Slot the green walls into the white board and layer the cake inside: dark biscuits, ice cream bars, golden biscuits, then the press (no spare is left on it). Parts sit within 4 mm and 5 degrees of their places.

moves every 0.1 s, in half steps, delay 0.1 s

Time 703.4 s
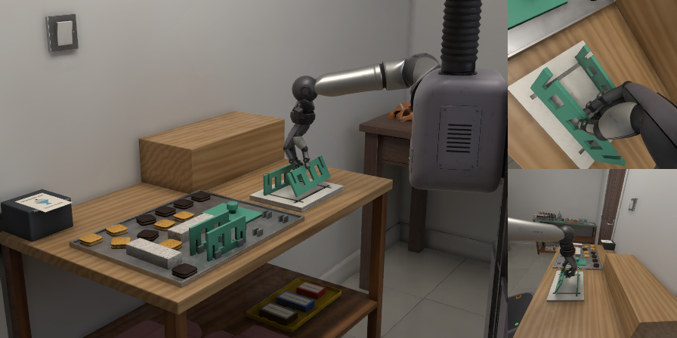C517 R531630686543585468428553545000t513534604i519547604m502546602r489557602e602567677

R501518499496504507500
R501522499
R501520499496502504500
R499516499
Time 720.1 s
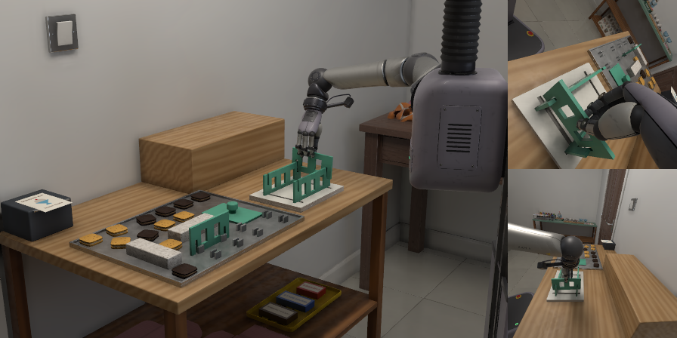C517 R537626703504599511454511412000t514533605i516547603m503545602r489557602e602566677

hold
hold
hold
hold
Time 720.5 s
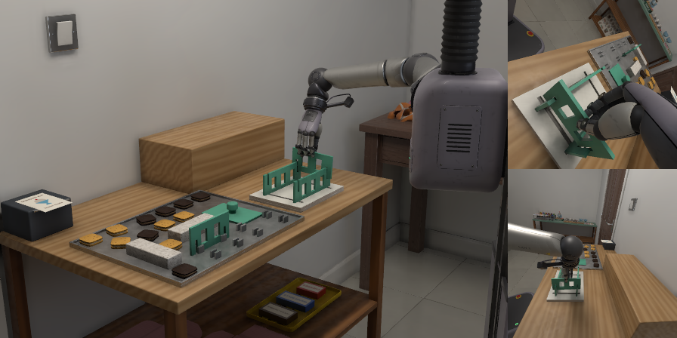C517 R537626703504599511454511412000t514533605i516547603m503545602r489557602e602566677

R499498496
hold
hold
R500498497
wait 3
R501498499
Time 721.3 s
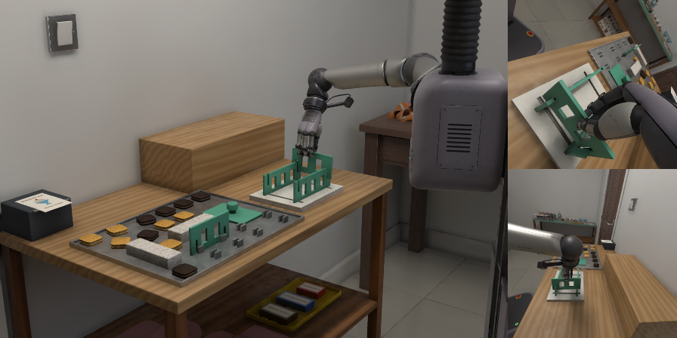C517 R537626702504599511454511412000t514533605i516547603m503545602r489557602e602566677

R503500497
R503502497
R501504499
R500506497
R499506499
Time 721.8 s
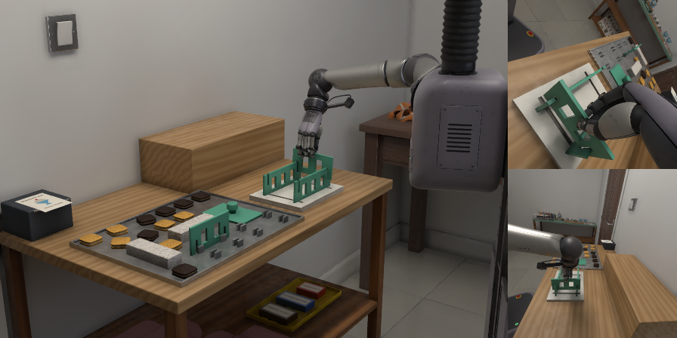C517 R538627703504599510454511412000t514533605i516547603m503545602r489557602e602567677

R500506497
R500508497
R500512497
R501498499
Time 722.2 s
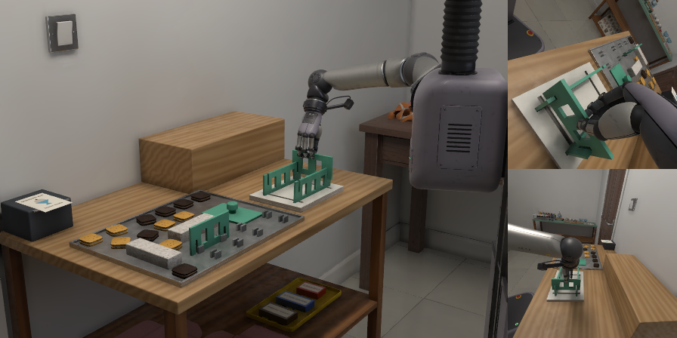C517 R537627702504599511454511412000t514533605i516547603m503545602r489557602e602566677

hold
hold
hold
hold
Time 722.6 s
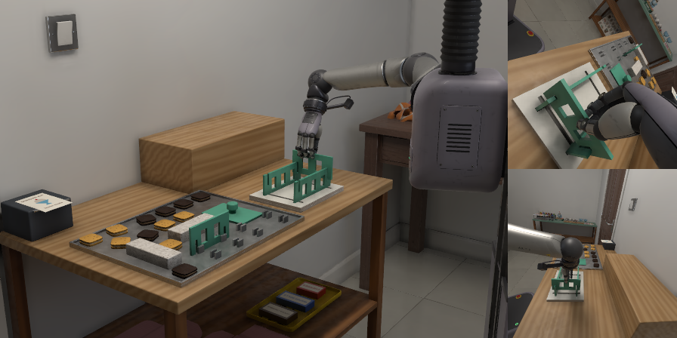C517 R537627703504599510454511412000t514533605i516547603m503545602r489557602e602566677

hold
R501492499
R501486499
hold
R500494497
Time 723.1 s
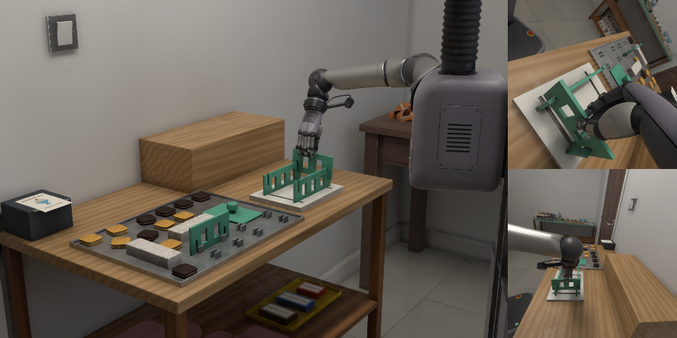C517 R538626703504599510454511412000t514533605i516547603m503545602r489557602e602567677

hold
hold
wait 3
R501500499
R501502499
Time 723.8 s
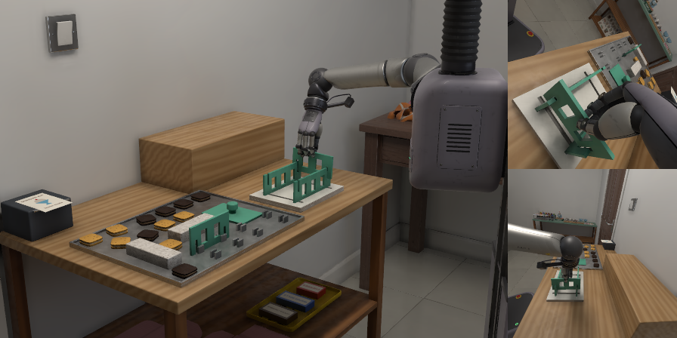C517 R538626703504599511454511412000t514533605i516547603m503545602r489557602e602567677

R501504499
R500506497
R497506497
R497506497
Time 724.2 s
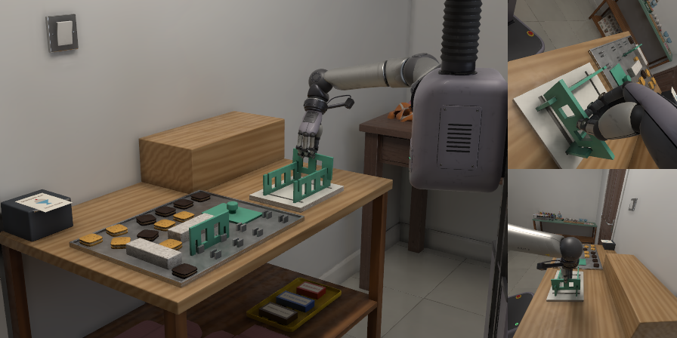C517 R538627703504599510454511412000t514533605i516547603m503545602r489557602e602567677

R497506497
R500508497
R500510497
R500512497
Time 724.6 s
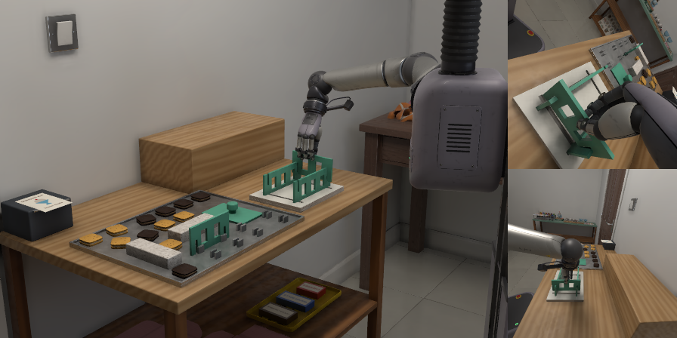C517 R537628703504599511454511412000t514533605i516547603m503545602r489557602e601566677

R500514497
R500514497
R500512497
R500512497
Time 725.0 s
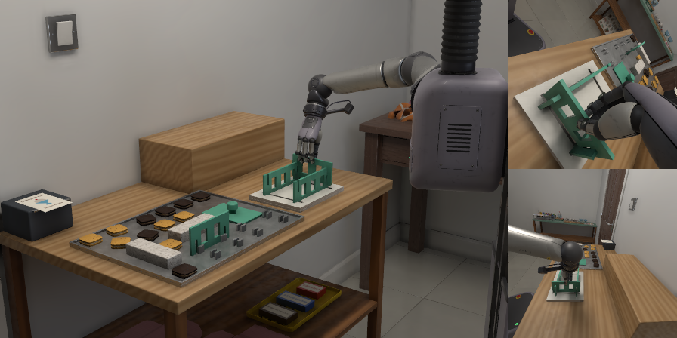C517 R537631703504599511454511412000t514533605i516547603m503545602r489557602e601566677

R501510499
R501510499
R500508500
R499508499500500497500
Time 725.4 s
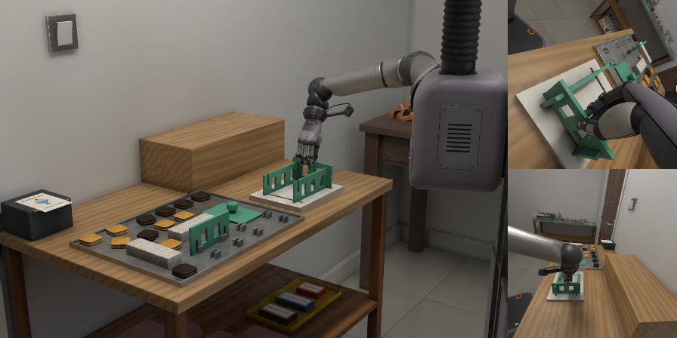C517 R537632703504599511454511412000t514533605i516547603m503545602r489557602e600565677

R497508500497500494500
R496510501496500493500
R497510500
R500510500
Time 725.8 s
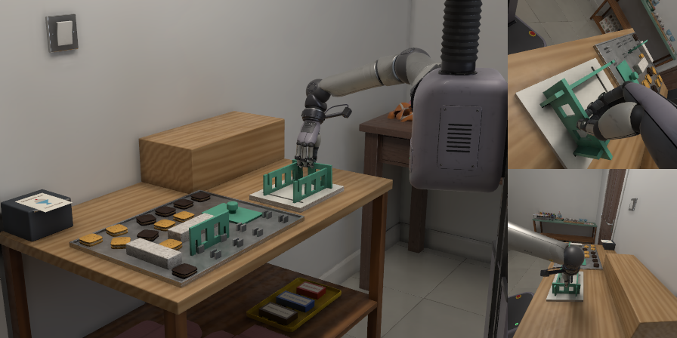C517 R537634703507599509454511412000t514533605i516547603m503545602r489557602e597563677

R501498499500500500500
hold
hold
hold
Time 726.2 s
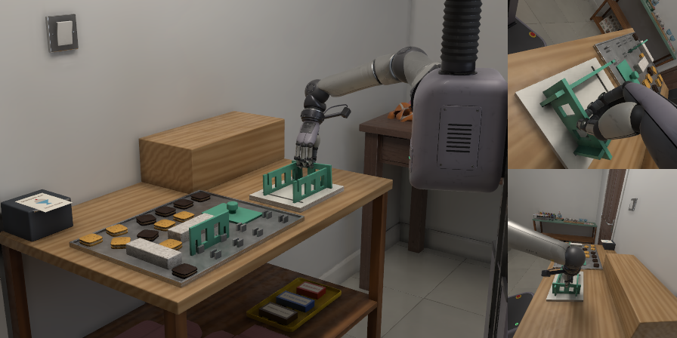C517 R537634703507599509454511412000t514533605i516547603m503545602r489557602e595563677

hold
hold
R500486497499500499500
R500478497
hold
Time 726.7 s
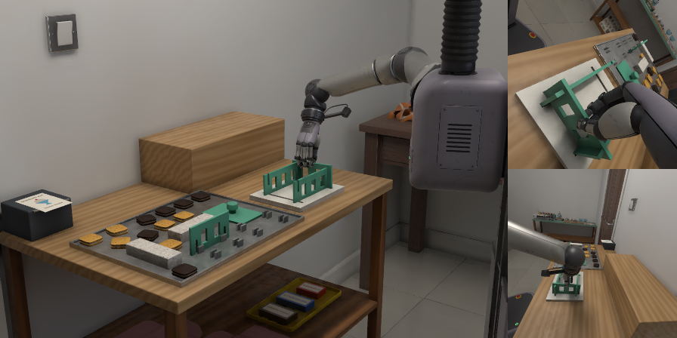C517 R537633703507599508454511412000t514533605i516547603m503545602r489557602e595563677

hold
hold
hold
hold
R503498497503500503500
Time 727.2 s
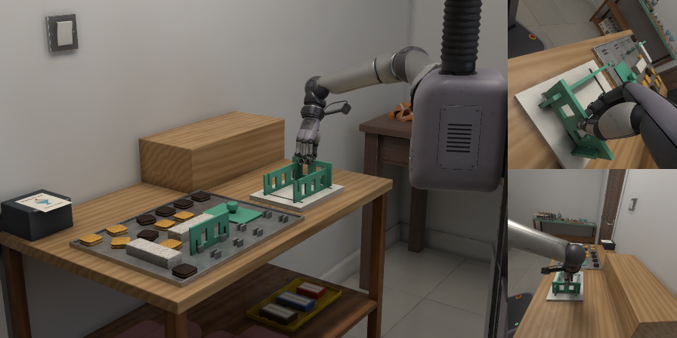C517 R537631703508599508454511412000t514533605i516547603m503545602r489557602e596562677

R507496493507500510500
R510494490511500514500
R507496490
R503500492507500507500
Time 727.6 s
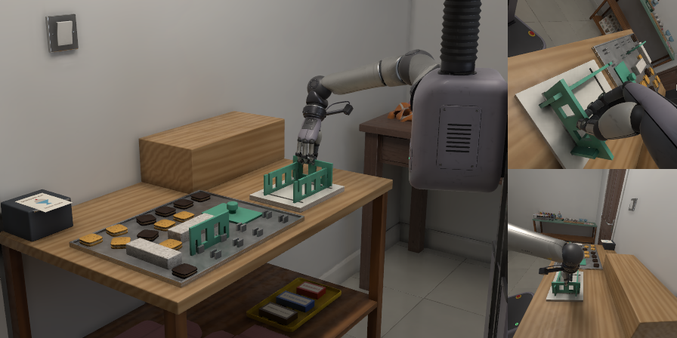C517 R538631703504599510454511412000t514533605i516547603m503545602r489557602e601566677

hold
hold
hold
hold
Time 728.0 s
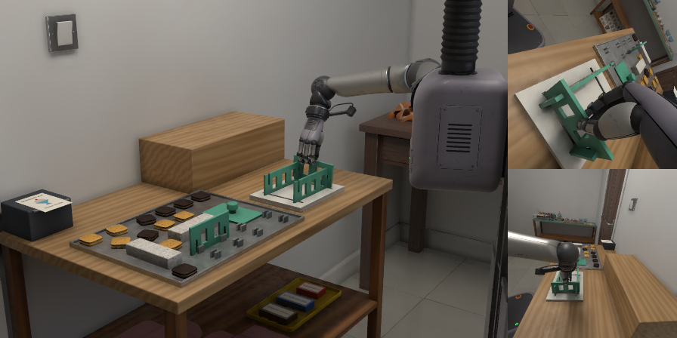C517 R538631702501599513454512412000t514533605i516547603m503545602r489557602e605570677

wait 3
R500500497
R500502497
R500506497499500499500
R497510500494500497500
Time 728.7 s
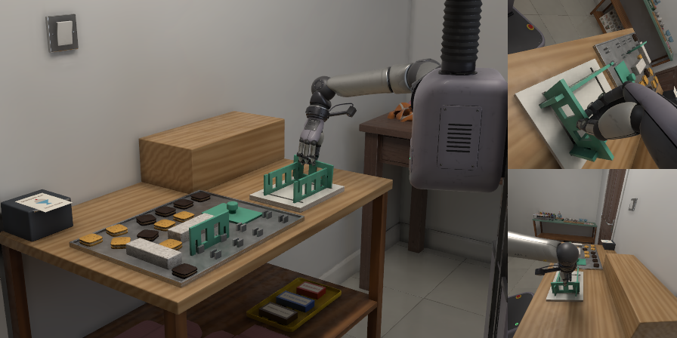C517 R538632702501599513454512412000t514533605i516547603m503545602r489557602e605570677

R497510503493500493500
R496510504492500491500
R494510503
R496510501
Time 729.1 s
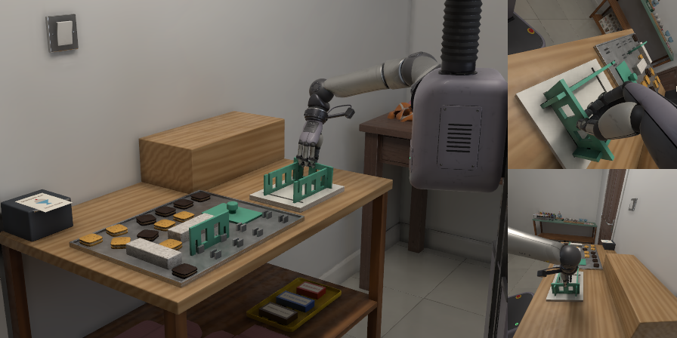C517 R538633702504599510454511412000t514533605i516547603m503545602r489557602e600565677

hold
hold
hold
hold
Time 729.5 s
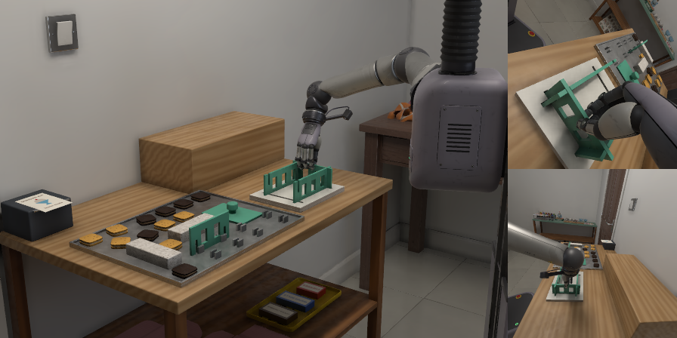C517 R537635703505599509454510412000t514533605i516547603m503545602r489557602e596563677

Rt502516494i501494498m500495498
Rt500505499i500498500m500499500
Rt500499500i500501500m500501500r500501500
Rt500498500i499502500m500502500r500503500
Rt500497500i499503500m500503500r500504500
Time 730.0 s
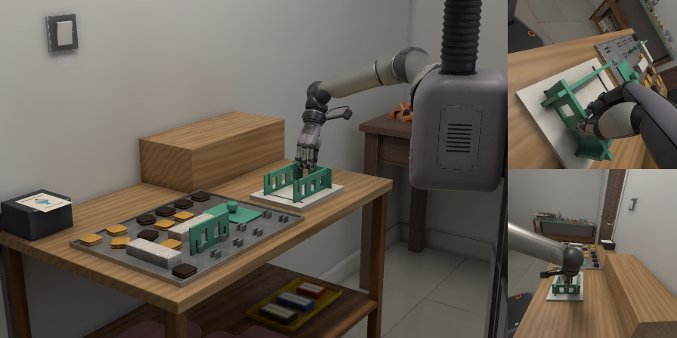C517 R537635703505599509454510412003t514532605i517548604m503546602r489557602e596563677

R500496497t500495499i500505500m500505500r500505500
R499478496500502500500t499491500i501508501m500508502
R496458490500504500500i501506501r501500500
R481448468500516500500t499495500i501502501m500505502r500496500
